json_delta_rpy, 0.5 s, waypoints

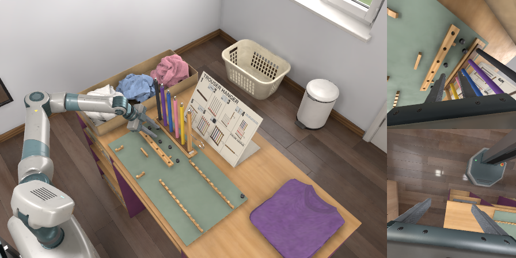R 332 -505 312, 0 0 -100, 0 100 0, 128. L 652 406 101, 48 -25 -84, 75 61 25, 40. Base. Camera 143 -552 1442, 39 49 -78, 79 -62 0

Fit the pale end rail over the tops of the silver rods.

{"right": {"position": {"x": -0.1, "y": 0.1, "z": 0.1}}, "left": {"position": {"x": -24.7, "y": -22.4, "z": -13.9}, "rotation": {"roll": 14.3, "pitch": 22.1, "yaw": -24.4}}, "base": {"forward": 0.1, "left": 0.0, "turn_left": 0.0}}
